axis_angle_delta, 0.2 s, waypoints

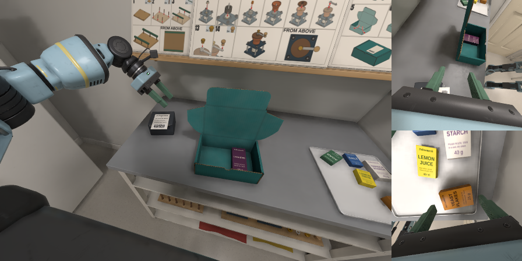R 490 -613 65, 0 -1 -100, 21 -98 1, 100. L 598 240 234, 3 -67 -74, -100 -6 2, 55. Base. Head 14 44. Camera 169 20 516, 70 17 -69, 24 -97 0

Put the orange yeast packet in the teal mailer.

right position: 0.1 0.0 -2.0; rotation: 0.04 0.06 -1.00 0.2
left position: 0.0 0.0 0.0
base: 0.0 0.0 0.0
head: -0.1 0.0
